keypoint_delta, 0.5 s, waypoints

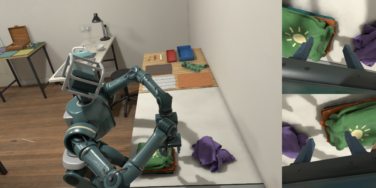R 27 808 775, 2 96 26, -100 1 3, 72. L 32 809 899, 0 99 -11, 100 0 -2, 72. Base. Camera 950, -7 51 86, 99 14 0

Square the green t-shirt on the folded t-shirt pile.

R459507502505496499515503501 L459507502506495500515503500 B500500500
